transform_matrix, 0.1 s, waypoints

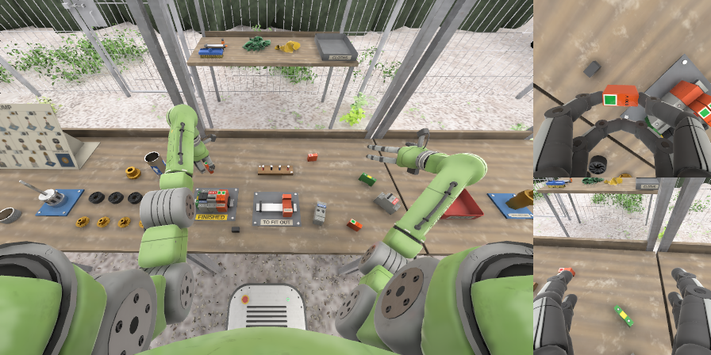R 590 -465 213, 81 7 -58, 9 -100 0, 126, tips 18 -74 147, 18 74 147, -18 74 147, -18 -74 147. L 600 269 98, 0 0 -100, -77 -64 0, 37, tips 19 24 145, 18 -29 146, -18 -5 139, -18 4 139. Base. Head 0 54. Camera 107 0 716, 58 0 -81, 0 -100 0
right matrix: 0.573 0.092 0.815 0.590 0.056 -0.996 0.074 -0.465 0.818 0.004 -0.575 0.213; gripper: 0.126; thumb: 0.018 -0.074 0.147; index: 0.018 0.074 0.147; middle: -0.018 0.074 0.147; ring: -0.018 -0.074 0.147
left matrix: 0.641 -0.767 0.001 0.600 -0.767 -0.641 -0.005 0.269 0.004 0.002 -1.000 0.098; gripper: 0.037; thumb: 0.019 0.024 0.145; index: 0.018 -0.029 0.146; middle: -0.018 -0.005 0.139; ring: -0.018 0.004 0.139
base: 0.000 0.000 0.000
head: -0.001 0.950

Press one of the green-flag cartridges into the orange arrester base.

right matrix: 0.573 0.092 0.814 0.590 0.057 -0.996 0.073 -0.465 0.818 0.005 -0.576 0.213
left matrix: 0.579 -0.815 0.000 0.583 -0.815 -0.579 -0.004 0.231 0.003 0.003 -1.000 0.110; gripper: 0.023; thumb: 0.018 -0.020 0.117; index: 0.018 0.035 0.096; middle: -0.018 0.032 0.109; ring: -0.018 -0.032 0.108
head: -0.016 0.950
